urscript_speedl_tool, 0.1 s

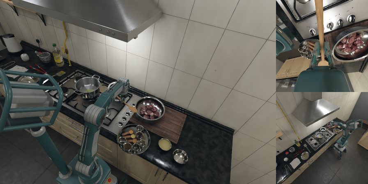R -42 933 855, 0 100 0, 69 0 72, 10. Base. Camera 2038, 6 69 72, 100 -9 0

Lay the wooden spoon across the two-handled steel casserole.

speedl(in_tool([0.000, 0.000, 0.000, 0.00, 0.00, 0.00]), a=5)
rq_move(254)
set_base([-0.021, 0.302, 0.01])
